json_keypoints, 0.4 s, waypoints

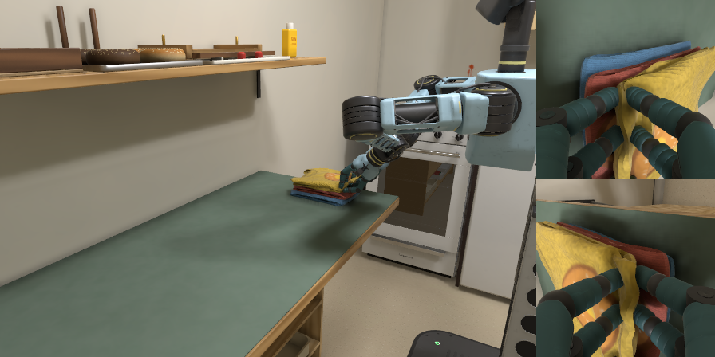R 467 -59 869, 66 6 -75, -75 -1 -66, 2, tips 17 -7 131, 19 12 130, -19 11 131, -19 -7 132. L 466 52 869, 66 -7 -75, 75 1 66, 1, tips 19 6 131, 19 -11 131, -19 -7 132, -19 10 132. Base. Camera 7 1258 1315, 51 -80 -32, -85 -53 -1
{"right": {"points": [388.5, -66.9, 958.9, 475.6, -59.4, 876.0, 459.0, -59.5, 861.5], "thumb": [16.5, -6.7, 131.1], "index": [18.6, 11.5, 130.4], "middle": [-18.6, 10.9, 131.4], "ring": [-18.6, -7.0, 131.7]}, "left": {"points": [387.1, 61.4, 959.1, 473.7, 52.5, 875.8, 457.9, 52.3, 862.1], "thumb": [19.0, 6.4, 131.2], "index": [18.6, -10.7, 130.8], "middle": [-18.6, -7.0, 132.0], "ring": [-18.6, 9.9, 131.9]}, "base": [0.0, 0.0, 0.000]}

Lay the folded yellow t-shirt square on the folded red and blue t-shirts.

{"right": {"points": [372.1, -67.3, 954.6, 460.4, -59.6, 873.1, 445.7, -59.8, 859.6], "thumb": [18.4, 21.0, 113.2], "index": [18.6, -25.7, 103.6], "middle": [-18.6, -29.3, 102.0], "ring": [-18.6, 31.9, 100.6]}, "left": {"points": [371.2, 61.6, 954.9, 458.9, 52.4, 872.9, 444.1, 52.1, 859.5], "thumb": [18.7, -22.3, 112.6], "index": [18.6, 27.9, 102.1], "middle": [-18.6, 33.4, 99.5], "ring": [-18.6, -30.4, 101.0]}, "base": [0.0, 0.1, 0.000]}
